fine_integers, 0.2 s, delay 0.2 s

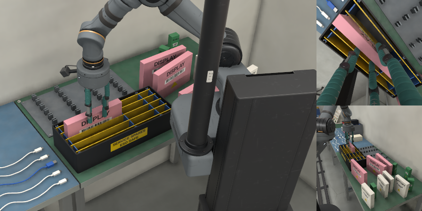R 285 407 128, 0 0 -100, 89 45 0, 48. Base. Camera -936 491 1187, 75 -18 -64, -19 -98 6
28460,40674,12762,-16501,-26709,-26,4843,0,0,0

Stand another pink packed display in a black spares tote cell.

28560,40568,14266,-16497,-26717,-24,4859,-3,8,1
